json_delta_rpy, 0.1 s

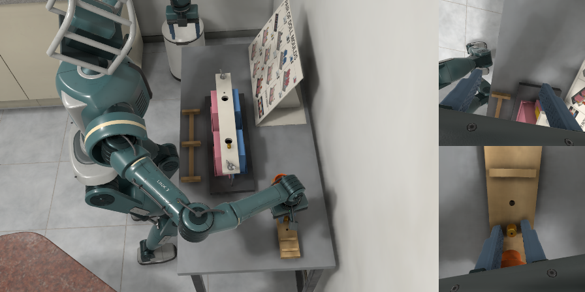R 499 -428 35, 0 0 -100, -100 -5 0, 26. L 330 277 241, 0 0 -100, 97 -23 0, 80. Base. Camera 215 -969 1378, 9 54 -84, 97 -24 -5

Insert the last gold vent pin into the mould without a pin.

{"right": {"grip": 0.00}}
